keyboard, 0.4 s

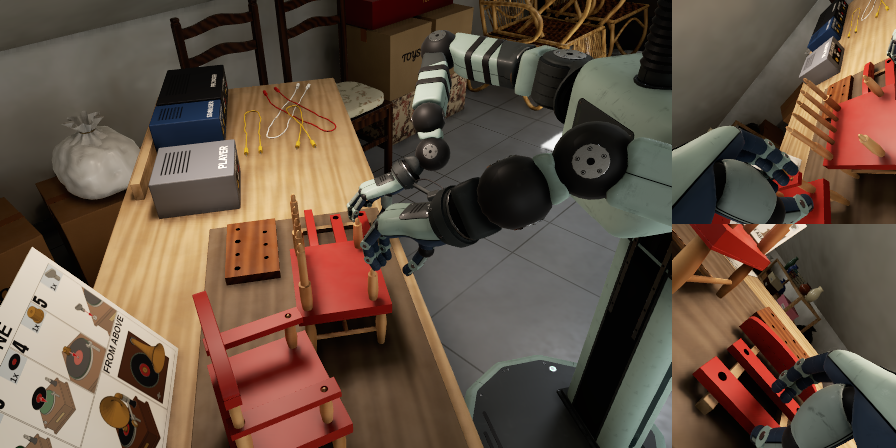R 29 662 904, -30 95 -5, -94 -30 -14, 33, tips 12 17 105, 20 62 105, 5 62 105, -9 34 55. L 54 429 497, -17 98 11, 81 21 -54, 20, tips 13 -23 105, 18 -56 106, 4 -56 105, -10 -56 102. Base. Camera 714, -3 59 80, 100 6 0

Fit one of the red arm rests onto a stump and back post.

R> f17 x2 thumb 0 -2 0 ring 0 0 1
